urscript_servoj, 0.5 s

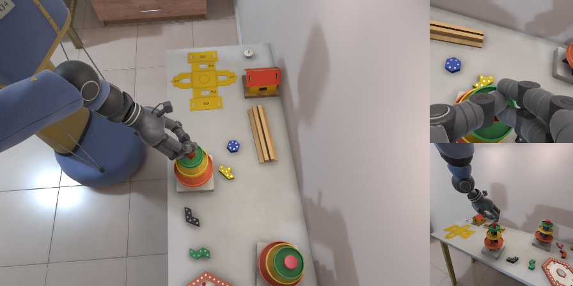R joints 121 56 -124 130 -55 -29 -140, 760 -285 260, 65 6 -76, 35 -91 23, 0, tips 0 -5 175, 15 4 177, -15 5 176. Torso joints 704. Base. Camera 930 -605 1038, -11 40 -91, 97 24 -2
servoj([2.1094, 0.9764, -2.1605, 2.2661, -0.9685, -0.5011, -2.4348])
rq_move(255)
set_thumb([0.000, -0.005, 0.175])
set_index([0.015, 0.004, 0.177])
set_middle([-0.015, 0.005, 0.176])
set_torso([0.704])
set_base([0.000, 0.000, 0.0000])

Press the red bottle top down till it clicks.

servoj([2.0859, 0.9613, -2.1609, 2.2603, -0.9568, -0.5211, -2.4310])
set_thumb([0.000, -0.008, 0.176])
set_index([0.015, 0.005, 0.178])
set_middle([-0.015, 0.007, 0.178])
set_base([0.000, 0.000, 0.0001])
